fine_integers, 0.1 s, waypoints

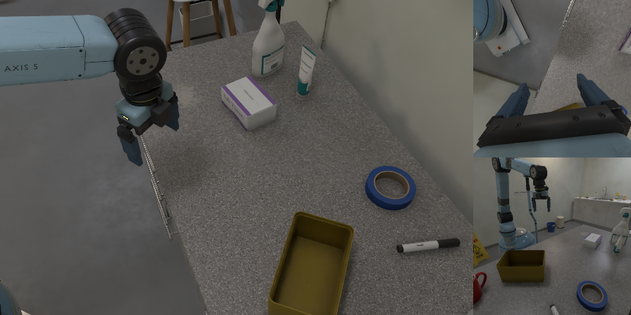R 536 480 247, -3 3 -100, 21 98 3, 94. Camera 897 35 868, -25 58 -77, 92 39 -1
53597,48022,24715,-3206,-30916,-456,9400

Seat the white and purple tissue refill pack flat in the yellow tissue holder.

54573,59849,21483,-5336,-30354,-1030,9400
